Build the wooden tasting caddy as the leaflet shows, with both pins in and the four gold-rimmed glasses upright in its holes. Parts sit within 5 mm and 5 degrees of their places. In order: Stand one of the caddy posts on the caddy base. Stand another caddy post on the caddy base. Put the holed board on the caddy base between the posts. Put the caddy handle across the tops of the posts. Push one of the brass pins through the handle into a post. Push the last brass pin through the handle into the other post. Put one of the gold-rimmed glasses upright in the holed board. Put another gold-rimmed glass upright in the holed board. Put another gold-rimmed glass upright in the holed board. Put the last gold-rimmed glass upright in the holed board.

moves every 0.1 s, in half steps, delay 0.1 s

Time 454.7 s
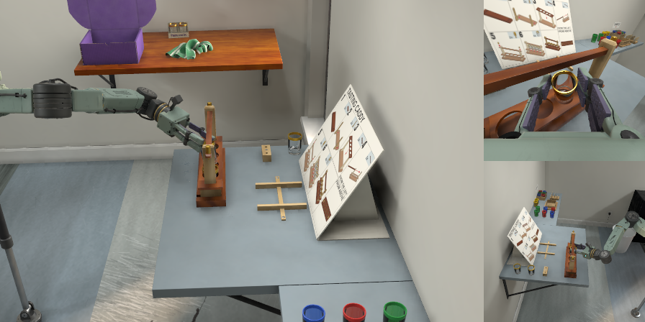C530 R468702635577532445445492417045e374652597

R507518488520500510500
R507518488517500510500
R507518490513498510500
R506520492510498510500
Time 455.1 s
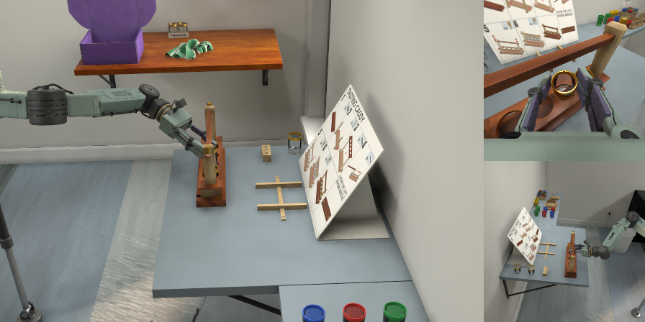C530 R470706633575544450445498416045e372654593

R504522495508500509500
R504522495507500508500
R502520497506500505500
R501516498505500504500
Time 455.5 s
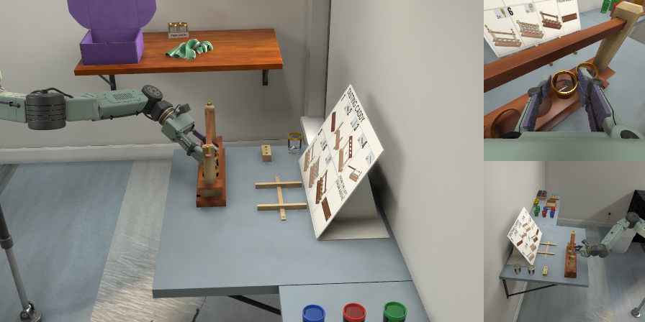C530 R471710632572551453446500416045e372657592

R500512500
R500506500502500501500e502494504
Re500492503
R500502500
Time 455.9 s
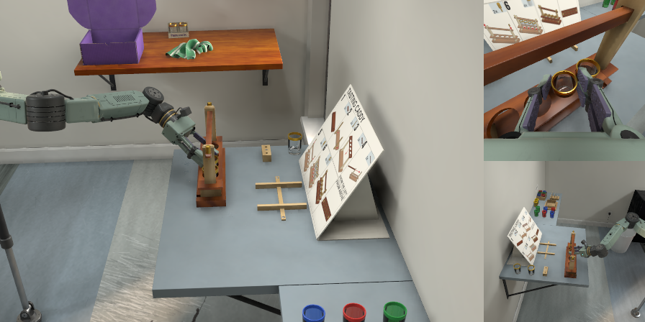C530 R471712632572552454445501416045e372656592

hold
hold
R500502500500500500510
R500502500500500500508
hold
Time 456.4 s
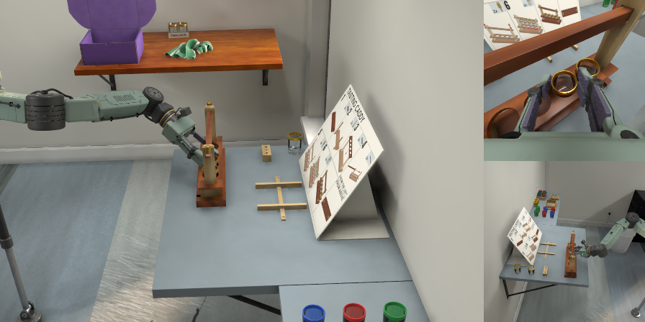C530 R471712632572552454445500416051e372657592

hold
hold
hold
R482486511
R463470522
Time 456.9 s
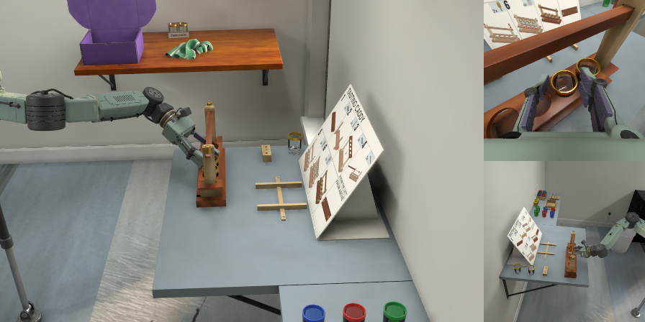C530 R469712632572552454445500416053e371656592

R447454520
R441444508499500502521
R445428486
R457416470
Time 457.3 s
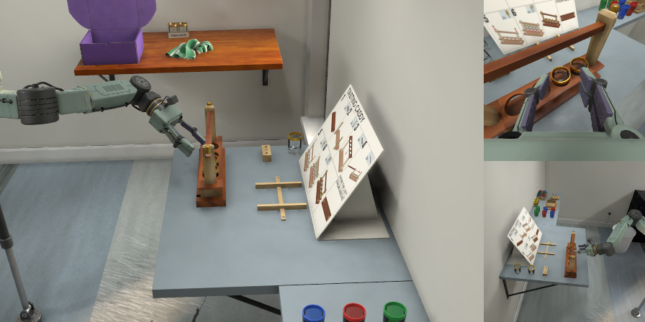C530 R458700634572552454446500416058e366649589

R487420468
R521430476e484488491
R558444486e515514506
R586454492
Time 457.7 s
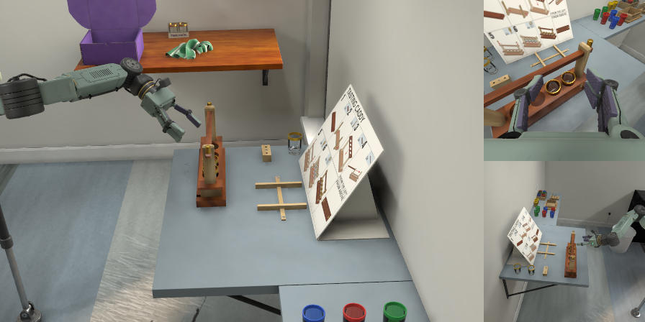C530 R461685629571552454446500416074e362645586

R600470500
R606482502
R606502505
R605520506
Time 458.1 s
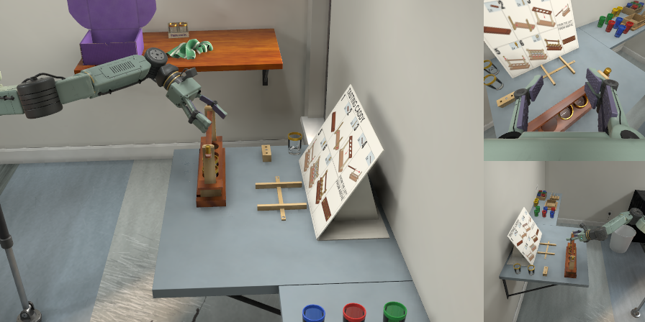C530 R482681629571553453445500416074e372648596

R600536510e552524564
R593542510e546522565
R576538509
R555530506
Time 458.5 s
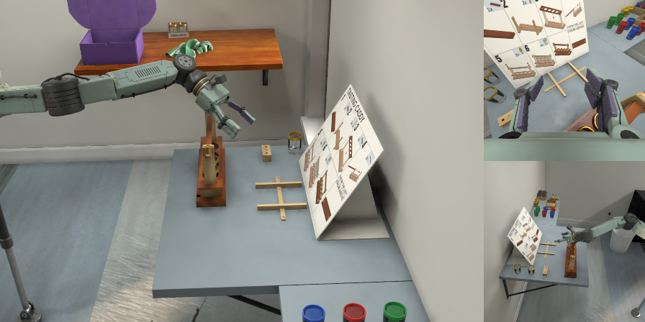C530 R501689631571553453445500416074e382654609

R528516503
hold
hold
R500500500
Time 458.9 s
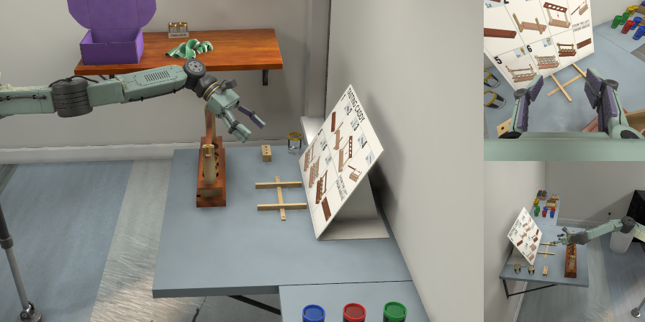C530 R504691631571552454445500416074e384656611

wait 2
R502500501
hold
R502500501
hold
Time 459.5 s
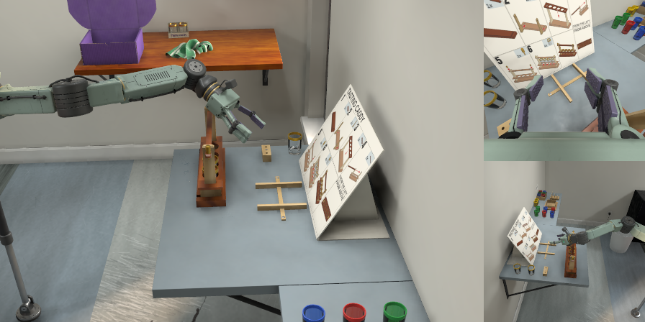C530 R505691631571552454446500416074e384656612

hold
B502501500
B505506500
B510513500
B515520500
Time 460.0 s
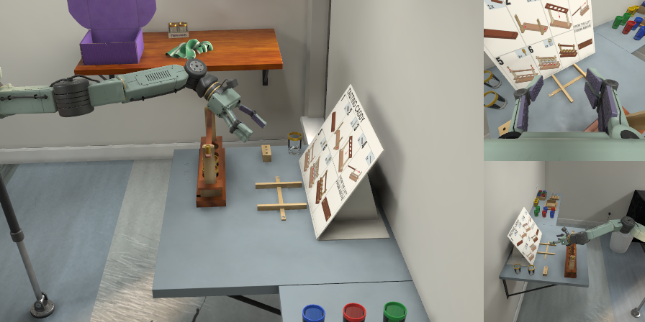C530 R506691633572552454446500416074e386656614

B519527500
B524533500
B527537500
B530540499
